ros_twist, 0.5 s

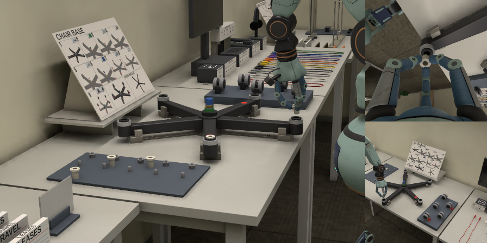R 227 -232 113, -14 -20 -97, 52 -85 10, 18, tips 0 -18 146, 14 7 146, -15 8 145. Base. Camera -81 1538 582, 34 -90 -28, -94 -35 -2

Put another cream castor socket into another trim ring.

twist: {linear: {x: 0.001, y: -0.006, z: -0.010}, angular: {x: 0.02, y: 0.00, z: -0.01}}
gripper: {position: 0.003}
thumb: {thumb_x: 0.000, thumb_y: 0.000, thumb_z: 0.000}
index: {index_x: 0.000, index_y: 0.000, index_z: 0.000}
middle: {middle_x: 0.000, middle_y: 0.000, middle_z: 0.000}
cmd_vel: {linear: {x: 0.000, y: 0.000}, angular: {z: 0.000}}
